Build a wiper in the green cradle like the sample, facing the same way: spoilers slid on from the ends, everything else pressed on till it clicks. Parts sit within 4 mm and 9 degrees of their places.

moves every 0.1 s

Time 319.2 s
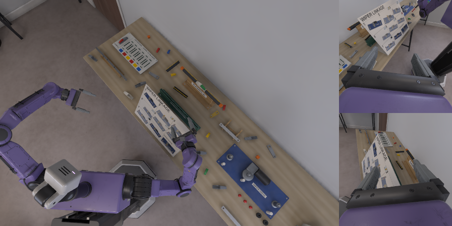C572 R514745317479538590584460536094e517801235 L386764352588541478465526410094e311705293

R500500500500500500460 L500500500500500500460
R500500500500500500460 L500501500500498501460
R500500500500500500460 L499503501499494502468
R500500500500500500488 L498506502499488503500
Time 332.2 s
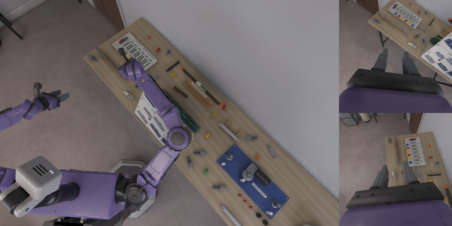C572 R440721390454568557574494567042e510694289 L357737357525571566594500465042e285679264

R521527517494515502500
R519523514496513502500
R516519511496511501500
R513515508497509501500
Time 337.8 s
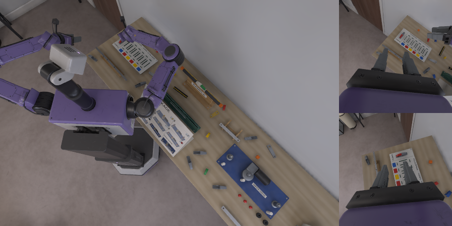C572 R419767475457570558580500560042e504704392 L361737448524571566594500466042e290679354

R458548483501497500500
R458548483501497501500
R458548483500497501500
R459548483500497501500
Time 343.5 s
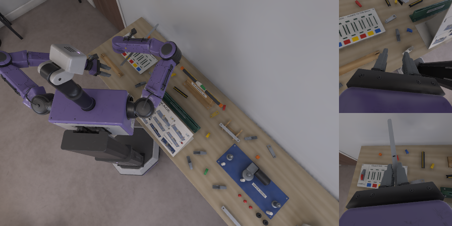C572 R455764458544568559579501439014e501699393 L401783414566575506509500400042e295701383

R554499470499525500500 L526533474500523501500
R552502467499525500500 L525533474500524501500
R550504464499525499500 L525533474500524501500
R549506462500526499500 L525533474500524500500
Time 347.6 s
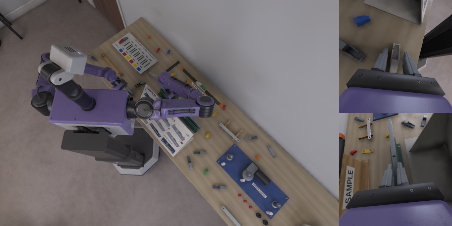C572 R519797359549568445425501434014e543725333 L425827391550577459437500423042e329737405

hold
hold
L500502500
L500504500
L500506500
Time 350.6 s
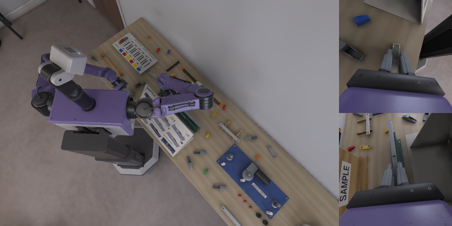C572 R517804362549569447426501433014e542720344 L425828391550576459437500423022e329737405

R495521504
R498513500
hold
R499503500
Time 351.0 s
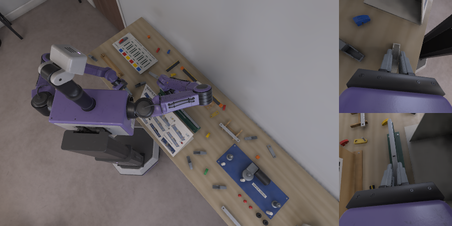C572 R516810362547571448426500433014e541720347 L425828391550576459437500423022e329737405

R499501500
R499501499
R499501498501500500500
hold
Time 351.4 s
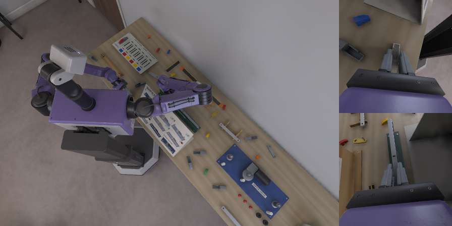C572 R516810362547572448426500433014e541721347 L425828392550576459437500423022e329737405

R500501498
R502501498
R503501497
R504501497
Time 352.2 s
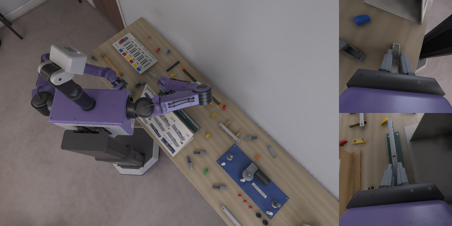C572 R516812361547571447425500434014e541721348 L425828392550576459437500423022e329737405

R501504499498500498500
R500504499498500498500
R500503500
R499502501
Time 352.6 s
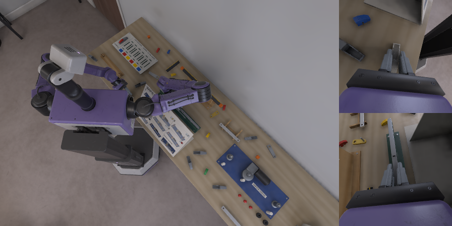C572 R516813361548569446425500434014e540721351 L425828392550576459437500423022e329737405

hold
hold
hold
R500500500500500500522
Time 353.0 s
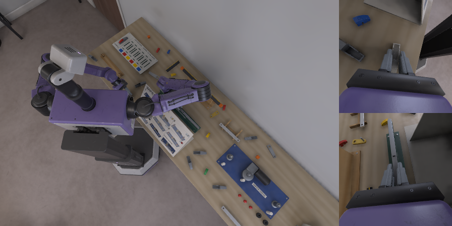C572 R516814362549568446425500434014e539721352 L425828392550576459437500423022e329737405

hold
hold
hold
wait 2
R500489500500500500506 L500492500
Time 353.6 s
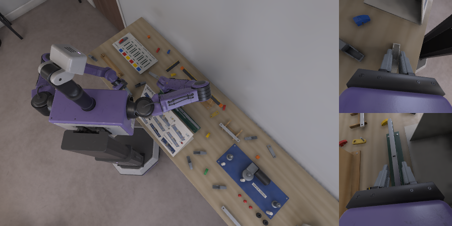C572 R516814362549568446425500434036e539721352 L425828392550576459437500423022e329737405

R500478501500499500500 L501482500
R502463509501495501500 L504470502502500502500
R504456519502492502500 L507461503502501503500
R508464535503490503500 L506458504
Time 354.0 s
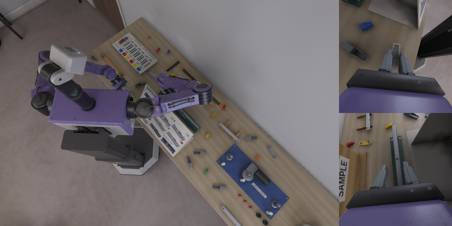C572 R517804364550570449428500430042e541718346 L426820392549578460437500423022e329731406

R512482547503490503500 L503460503500500500500
R516506554503492503500 L497475500499500499500
R516524553503494503500 L493490496498500498500
R516536545503497503500 L493500495
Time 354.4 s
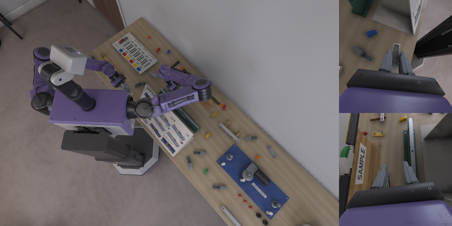C572 R521802380552573456435500424042e539715353 L426810392549578460436500423022e327725406

R516540537503499503500
R516537526503500503500
R515530518
R510519510502500502500
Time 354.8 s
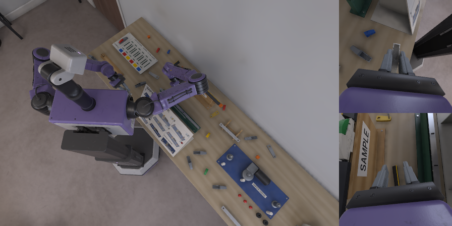C572 R526814391550576458436500424042e536719361 L425810391549577459436499423022e325726405

hold
hold
hold
hold
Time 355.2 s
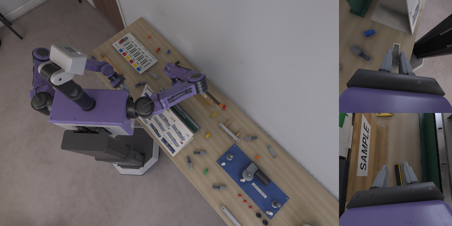C572 R528817392549577459436500424042e536720362 L425810391549577459436499423022e325726405

hold
hold
L500500500
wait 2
R499512499500501500500
R499523499
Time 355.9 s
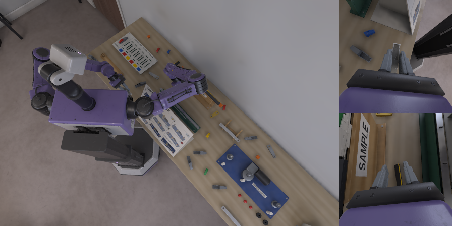C572 R528818392549577458435500424042e536720362 L425810391549577459436499423022e325726405

R499529499
R499526500
R499519500
R499512500
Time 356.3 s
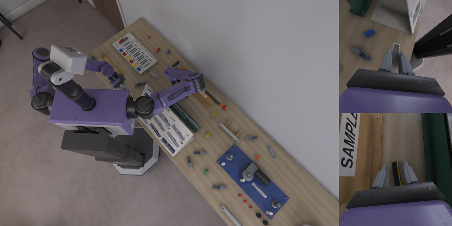C572 R527827392549576458435500424042e533724366 L425810392549577459436499423022e325726405

R500506500
hold
hold
hold
R500500500500500500460
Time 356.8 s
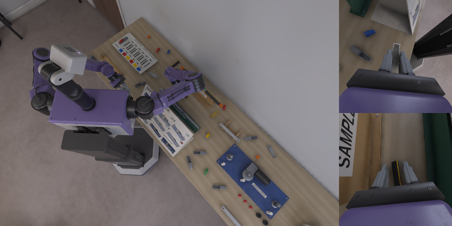C572 R527828392549577458435500424042e533725367 L425810391549577459436499423022e325726405

R500500500500500500460
R500500500500500500472
hold
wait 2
R499489500 L497490499
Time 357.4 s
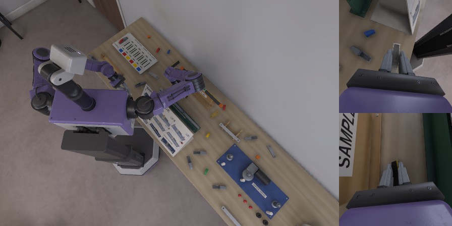C572 R527828392549577458435500424019e533725367 L425810391549577459436499423022e325726405

R500475499 L493479498e490483498
R504458493e506490490 L488462496e482474494
R510446485e519479458 L484450494e475467490
R520441477500501500500 L482442493e472466487
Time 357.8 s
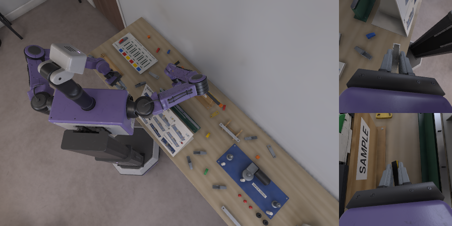C572 R529814390549577459435500424019e537720360 L421797390549577459437500423022e320719404

R528442472500501500500 L481440492e469467483
R535447470 L481439492e471469481
R538453471 L481439493e469471478
R541457472 L481438493e471474477
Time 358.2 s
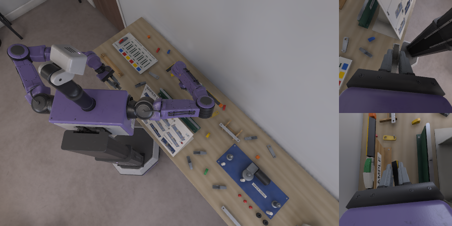C572 R541796381548577459435500424019e543724332 L414777388549577460437500423022e310708397

R546459471 L480439493e472477475
R552460472499501499500 L480439493e473478474
R557463474 L480439493
R559469479499500499500 L481439493
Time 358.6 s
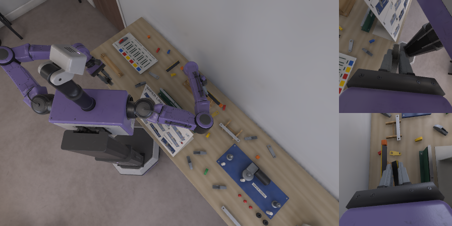C572 R558783372548578459434500424019e540731314 L407757386549577460437500423022e301700389

R558476484 L481439493
R550484490 L482442494
R540491495 L483446495
R525495498 L485455496
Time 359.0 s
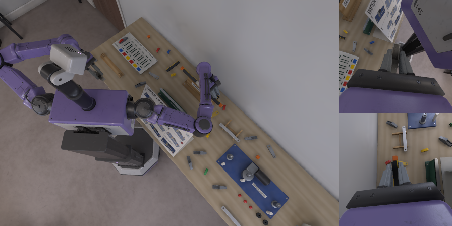C572 R574778369548577458434500425019e539732309 L402738383549577460437500423022e295696380

R513498499 L488464496
R505499500 L493477498
hold
hold
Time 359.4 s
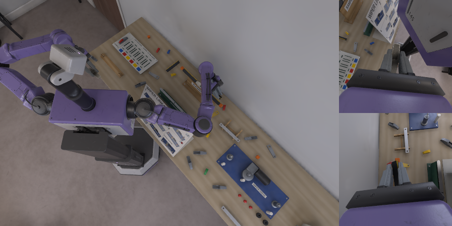C572 R576778369549577458435500424019e539732309 L399730383549577459436500423022e293694377

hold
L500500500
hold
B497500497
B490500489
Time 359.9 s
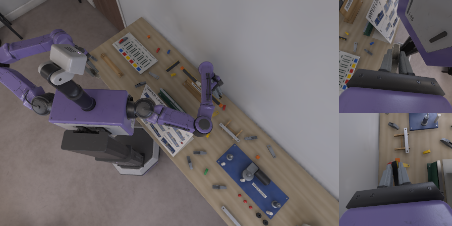C572 R576778369549577458435500424019e539732309 L399730383549577459436499423022e293694377

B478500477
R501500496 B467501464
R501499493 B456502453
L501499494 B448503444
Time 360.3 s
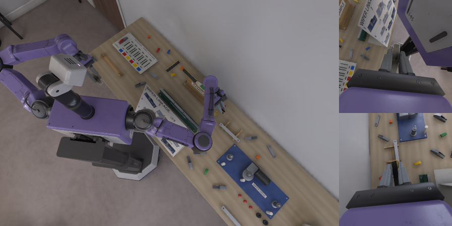C572 R580778339544577453427500431019e536732283 L405730371545577454429499430022e299694375

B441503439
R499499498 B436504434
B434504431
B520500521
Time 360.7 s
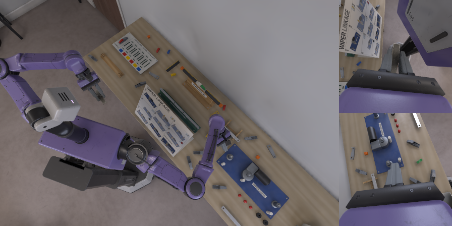C572 R577778278534577446415500447000e523732231 L412730343535577446417499445022e309694369

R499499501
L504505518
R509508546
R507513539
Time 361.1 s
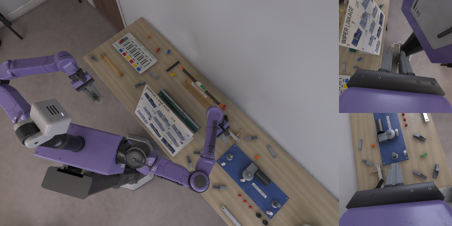C572 R578776305540577450421501438000e534730262 L407730352541577451423500436022e306695373

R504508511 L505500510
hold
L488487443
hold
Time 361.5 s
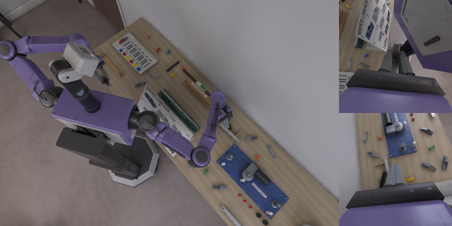C572 R584779318539574445421497439000e525734248 L414732370539575447422496437022e301694370

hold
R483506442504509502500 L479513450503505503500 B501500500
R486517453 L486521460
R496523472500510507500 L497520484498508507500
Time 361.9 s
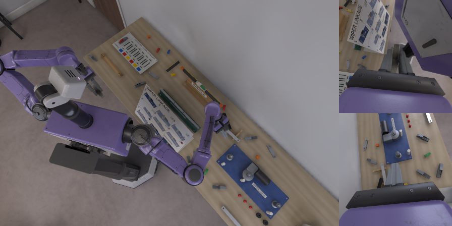C572 R577775298542576450420505440000e525734246 L406731348542578454423503436022e300695369

R511512521 L515504534496502503500
R514506554494498501500 L517509559494499502500
hold
hold
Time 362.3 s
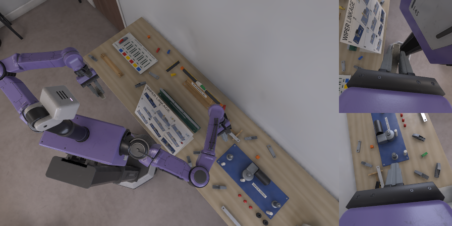C572 R580778305538575446419500442000e532731257 L410734358538577450422498438022e306695375

L498494497
hold
hold
hold
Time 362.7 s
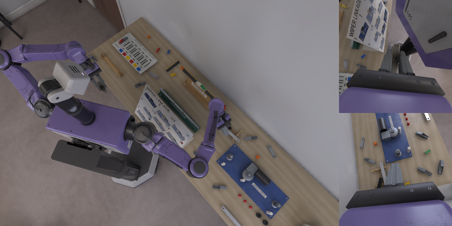C572 R581777307539575446419500441000e528733251 L410733360539577450422499437022e303695372

hold
hold
R508506529496500501500 L509506531
R506506522497500501500
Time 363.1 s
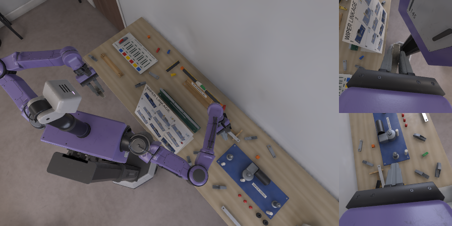C572 R580777305539575447419500441000e531731255 L410732358539577450422499437022e305695373

hold
R497497489
R497497489
R500499500 L499500500 B498500499
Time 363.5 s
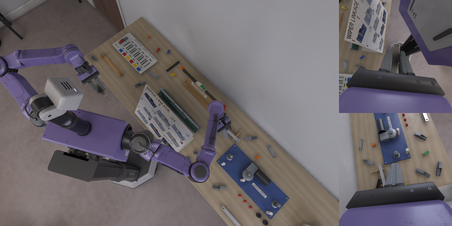C572 R580777304539575447419500441000e532731256 L410732357539578451422500437022e305695374

B495500493
B489500481
R500500497 B480501465
R499499491 B471501450
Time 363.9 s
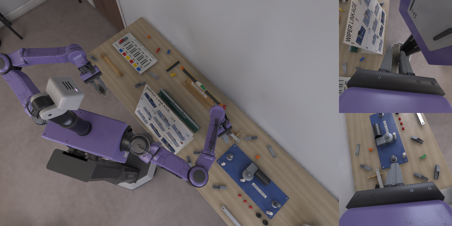C572 R580777293536574444416499446000e528731245 L413733356536577447419499442022e309695375

B463502441
L500499497 B459502434
R499499500 B458503430
R499499501 B459503431
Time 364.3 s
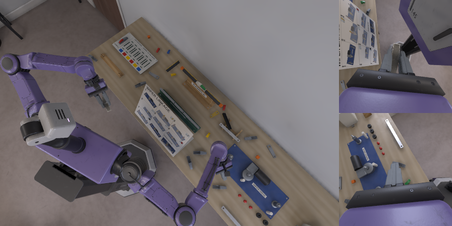C572 R571777241524575438407500463000e511731205 L419732335525577442409499459022e322695376

B462502437
B467502447
B475501457
B483501471
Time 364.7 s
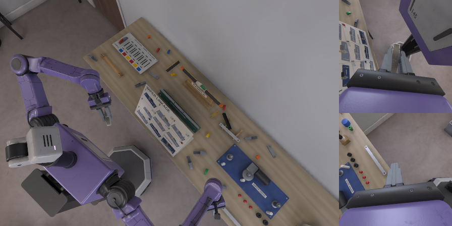C572 R556777199514575436402500479000e491731175 L422732318516578439403499475022e333695375

R502500505 B493500487
R502500506 L501501504 B505500494
B518500491
B530500482
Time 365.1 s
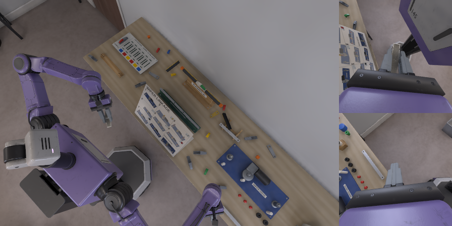C572 R555777197512575435402500482000e490731174 L423732318514578438403500477022e336695377

R502501501 L503501503 B541499473
B551498467
B558498465
B563498466
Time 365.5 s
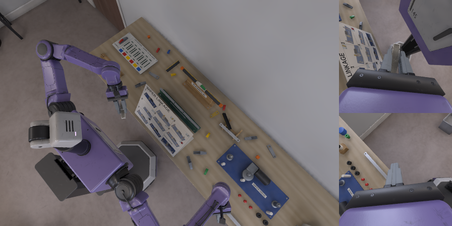C572 R563777198506575434400500490000e496731180 L443732330509577437401499486022e361695397

B565498465
B564498465
B559498467
B553498471
